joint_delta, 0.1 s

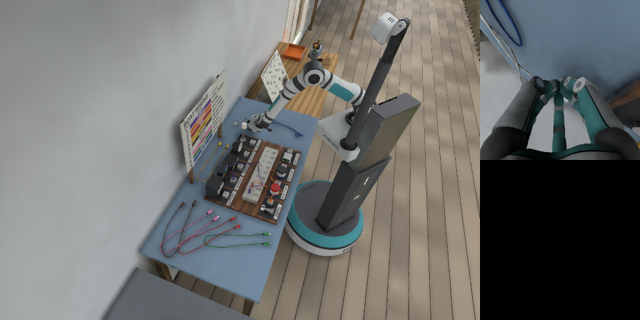R joints -55 56 99 -86 38 52, 531 405 837, 68 -10 -73, 16 99 1, 10, tips 0 -11 146, 10 -3 146, 5 9 146, -12 12 148, -14 -5 147. Torso joints 734. Base. Camera -696 1256 2196, 55 -35 -76, -49 -87 4

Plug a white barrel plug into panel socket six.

R532478484694423309490t500502499i497501498m500497499r507495497l507503496 B500500500
